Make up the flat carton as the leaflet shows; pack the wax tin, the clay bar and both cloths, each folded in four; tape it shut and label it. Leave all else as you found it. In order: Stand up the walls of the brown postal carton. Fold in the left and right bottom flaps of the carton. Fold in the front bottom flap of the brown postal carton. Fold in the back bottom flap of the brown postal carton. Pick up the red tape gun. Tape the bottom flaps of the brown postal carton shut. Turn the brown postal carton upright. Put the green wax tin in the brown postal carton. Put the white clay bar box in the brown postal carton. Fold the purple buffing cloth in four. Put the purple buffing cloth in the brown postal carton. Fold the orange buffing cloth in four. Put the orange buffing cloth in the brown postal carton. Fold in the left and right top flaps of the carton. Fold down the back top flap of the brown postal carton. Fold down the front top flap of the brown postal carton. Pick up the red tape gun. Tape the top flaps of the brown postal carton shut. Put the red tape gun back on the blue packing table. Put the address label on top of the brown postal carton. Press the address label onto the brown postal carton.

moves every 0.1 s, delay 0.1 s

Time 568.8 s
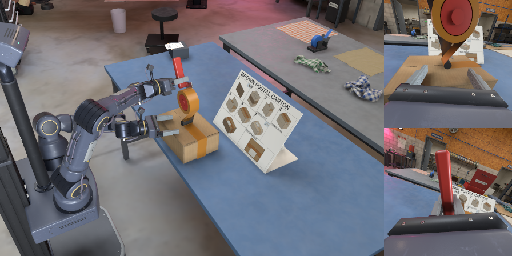C538 R499694587585500553548459423022e422673486 L487742567595508529529500404100e408775614

L499502500
L499505500e498497505
L499506500e498494507
L499505500e498493508
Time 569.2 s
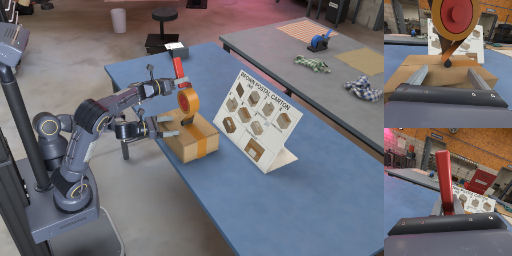C538 R499694587585500553548459423022e422673486 L487743567595508529529500404100e407774615

L499506499e499494505
L500508500e499495504
L500509500e499498503
hold
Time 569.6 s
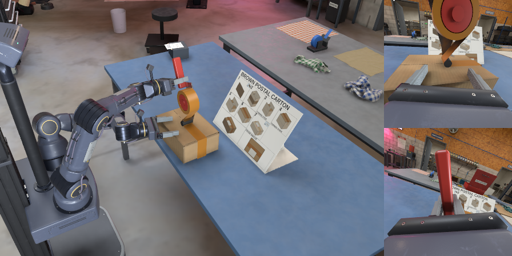C538 R499694587585500553548459423022e422673486 L487744567596505529529500404100e407771617

hold
hold
R495501508498500499500
R490503516497500498500
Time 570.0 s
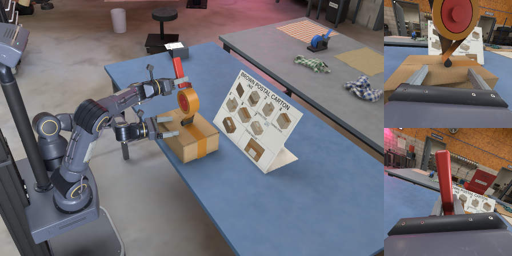C538 R499694588585500553548458423022e422673486 L487744567596505529529500404100e407771618

R486504521496500497500
R486504521496500498500
R486504520497499498500
R486504520497499498500
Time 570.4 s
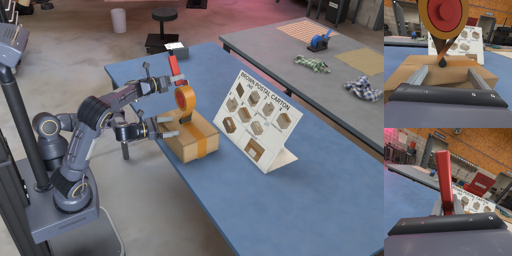C538 R494696596585500552545450426022e423674492 L487744567596505529529500404100e407771618

R486504520497500498500
R486504521497500498500
R486504521497500498500
R487503520498500498500
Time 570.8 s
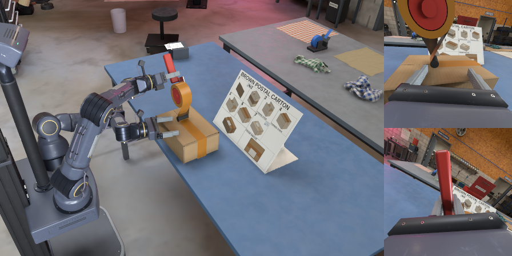C538 R489698604585500553543443430022e424675499 L487744567596505529529500404100e407771618

R486503520497500498500
R486503520497500498500
R487504519497500498500
R489505517496500498500
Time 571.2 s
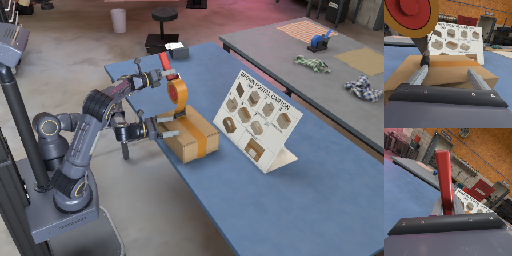C538 R484699612585500552541437434022e423676506 L487744567596505529529500404100e407771618

R489506515496500497500
R488507516496499497500
R489507517496499497500
R489506517496500498500
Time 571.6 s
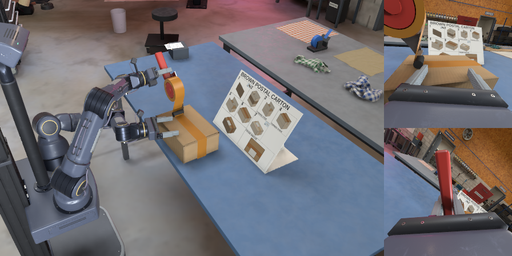C538 R479702619585500553537429440022e423678513 L487744567596505529529500404100e407771618

R489506516497500498500
R489506516497500498500
R490507516496500498500
R489507516496500498500
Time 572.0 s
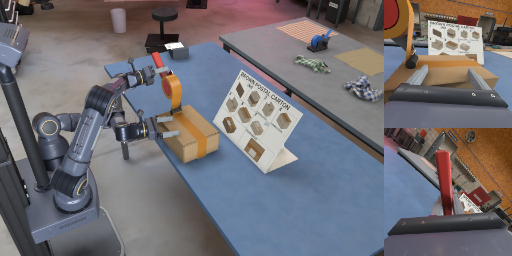C538 R475705626585500553534424445022e421680520 L487744567596505529529500404100e407771618

R489506516496500497500
R490506515497500497500
R492504511498500498500
R494502507
